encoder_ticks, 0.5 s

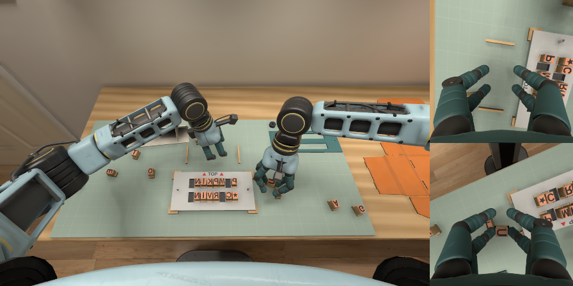R joints 83 50 -106 116 96 -78 -6, 324 -156 896, -34 6 -94, 34 94 -6, 15, tips 19 -16 131, 19 16 131, -19 18 131, -19 -17 131. L joints 49 22 -65 95 59 -82 69, 454 -8 885, 4 -30 -95, -99 -14 0, 38, tips 19 27 131, 19 -27 131, -19 -27 131, -19 27 131. Torso joints 743. Base. Head 0 57. Camera 123 -1 1429, 54 0 -84, 0 -100 0
2991,2614,842,3364,3145,1164,1982,15,19,-16,131,19,16,131,-19,18,131,-19,-17,131,2604,2294,1314,3124,2716,1112,2838,38,19,27,131,19,-27,131,-19,-27,131,-19,27,131,743,0,0,2048,2048,2700

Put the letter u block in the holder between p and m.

2975,2466,864,3338,3044,1345,2811,16,19,-16,131,19,16,131,-19,12,129,-19,-13,130,2665,2277,1333,2966,2735,1091,2782,38,19,27,131,19,-27,131,-19,-26,130,-19,26,131,742,0,0,2048,2048,2700
